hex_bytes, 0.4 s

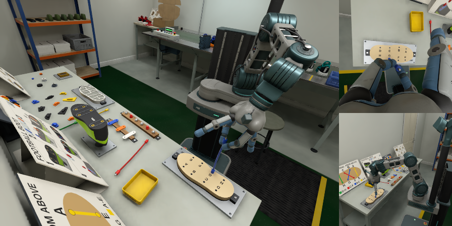R 217 403 431, -37 93 -6, -15 0 99, 3, tips 0 -10 159, 112 0 147, 0 13 159, -112 0 148. Base. Camera 609, 4 57 82, 100 -7 0

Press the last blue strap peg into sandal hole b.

8828278608037C27E2FFF8008008007B080082C80080080084080082F800800800
